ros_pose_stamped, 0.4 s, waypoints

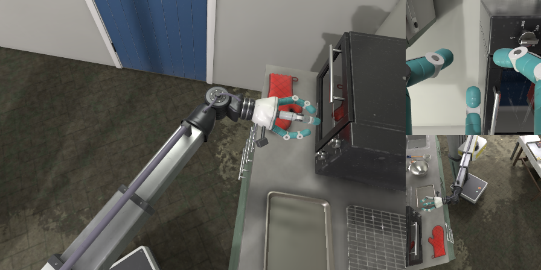R 165 -901 1201, -71 -71 -1, 36 -35 -86, 49, tips 0 -33 147, 28 16 146, -28 16 146. Camera 47 -498 1765, 37 -23 -90, -54 -84 0
pose: {position: {x: 0.1654, y: -0.9012, z: 1.2014}, orientation: {x: -0.435, y: -0.562, z: 0.698, w: 0.091}}
gripper: {position: 0.0493}
thumb: {thumb_x: 0.0000, thumb_y: -0.0326, thumb_z: 0.1469}
index: {index_x: 0.0284, index_y: 0.0162, index_z: 0.1464}
middle: {middle_x: -0.0284, middle_y: 0.0163, middle_z: 0.1463}

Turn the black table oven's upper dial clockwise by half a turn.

pose: {position: {x: 0.1655, y: -0.9014, z: 1.1009}, orientation: {x: -0.434, y: -0.561, z: 0.699, w: 0.091}}
index: {index_x: 0.0280, index_y: 0.0162, index_z: 0.1471}
middle: {middle_x: -0.0287, middle_y: 0.0166, middle_z: 0.1463}
